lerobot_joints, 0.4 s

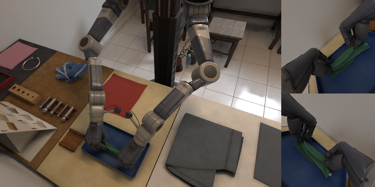R joints 2 67 -79 37 43 -29 38, 733 22 33, 21 17 -96, 94 23 24, 0, tips 16 39 124, 27 48 125, 3 47 126, -12 48 120, -28 49 109. L joints 25 64 -78 46 65 -29 5, 735 143 32, 20 -16 -97, -94 26 -24, 0, tips 15 -38 124, 23 -51 126, 4 -51 125, -12 -47 122, -27 -49 109. Torso joints 563. Base. Camera 851 358 800, -49 -33 -81, -45 89 -9
{"right_j1.pos": 2.1, "right_j2.pos": 66.7, "right_j3.pos": -79.2, "right_j4.pos": 37.2, "right_j5.pos": 43.4, "right_j6.pos": -29.3, "right_j7.pos": 38.4, "right_grip.pos": 0, "right_thumb_x.pos": 16.0, "right_thumb_y.pos": 38.6, "right_thumb_z.pos": 124.4, "right_index_x.pos": 27.0, "right_index_y.pos": 48.4, "right_index_z.pos": 125.1, "right_middle_x.pos": 3.3, "right_middle_y.pos": 46.7, "right_middle_z.pos": 125.8, "right_ring_x.pos": -11.7, "right_ring_y.pos": 47.7, "right_ring_z.pos": 120.4, "right_little_x.pos": -27.9, "right_little_y.pos": 48.7, "right_little_z.pos": 108.9, "left_j1.pos": 24.8, "left_j2.pos": 64.0, "left_j3.pos": -78.0, "left_j4.pos": 45.7, "left_j5.pos": 64.6, "left_j6.pos": -28.7, "left_j7.pos": 5.5, "left_grip.pos": 0, "left_thumb_x.pos": 15.4, "left_thumb_y.pos": -37.8, "left_thumb_z.pos": 124.4, "left_index_x.pos": 23.2, "left_index_y.pos": -50.6, "left_index_z.pos": 125.8, "left_middle_x.pos": 4.0, "left_middle_y.pos": -50.6, "left_middle_z.pos": 125.5, "left_ring_x.pos": -12.5, "left_ring_y.pos": -47.0, "left_ring_z.pos": 122.1, "left_little_x.pos": -27.1, "left_little_y.pos": -49.2, "left_little_z.pos": 109.5, "t1.pos": 563.1, "forward.pos": 0.0, "left.pos": 0.0, "turn_left.pos": 0.0}

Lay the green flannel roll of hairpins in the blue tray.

{"right_j1.pos": -0.9, "right_j2.pos": 66.7, "right_j3.pos": -78.1, "right_j4.pos": 30.6, "right_j5.pos": 45.0, "right_j6.pos": -24.6, "right_j7.pos": 35.9, "right_grip.pos": 0, "right_thumb_x.pos": 17.3, "right_thumb_y.pos": 59.9, "right_thumb_z.pos": 115.6, "right_index_x.pos": 19.8, "right_index_y.pos": 35.6, "right_index_z.pos": 119.5, "right_middle_x.pos": 4.5, "right_middle_y.pos": 40.5, "right_middle_z.pos": 122.4, "right_ring_x.pos": -11.6, "right_ring_y.pos": 47.6, "right_ring_z.pos": 120.4, "right_little_x.pos": -27.4, "right_little_y.pos": 49.4, "right_little_z.pos": 108.9, "left_j1.pos": 21.6, "left_j2.pos": 63.9, "left_j3.pos": -75.6, "left_j4.pos": 39.5, "left_j5.pos": 69.9, "left_j6.pos": -26.0, "left_j7.pos": -1.6, "left_grip.pos": 0, "left_thumb_x.pos": 17.3, "left_thumb_y.pos": -59.3, "left_thumb_z.pos": 115.3, "left_index_x.pos": 19.8, "left_index_y.pos": -37.0, "left_index_z.pos": 119.9, "left_middle_x.pos": 4.4, "left_middle_y.pos": -44.5, "left_middle_z.pos": 122.2, "left_ring_x.pos": -12.5, "left_ring_y.pos": -47.0, "left_ring_z.pos": 122.1, "left_little_x.pos": -27.5, "left_little_y.pos": -49.7, "left_little_z.pos": 109.5, "t1.pos": 563.1, "forward.pos": 0.0, "left.pos": 0.0, "turn_left.pos": 0.0}
